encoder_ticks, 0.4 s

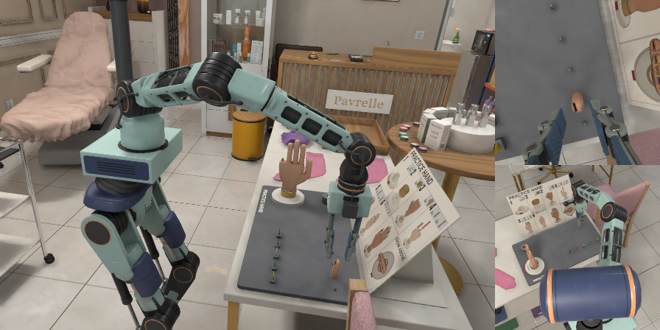R joints 40 68 45 65 -47 64 -84, 634 -195 101, 0 -1 -100, 100 1 0, 35. Torso joints 402. Base. Camera 497 -1003 693, -13 90 -42, 99 16 5
2500,2817,2559,2792,1511,2778,1088,35,402,0,0,2048

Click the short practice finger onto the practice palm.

2493,2857,2537,2790,1499,2733,1092,35,402,0,0,2048
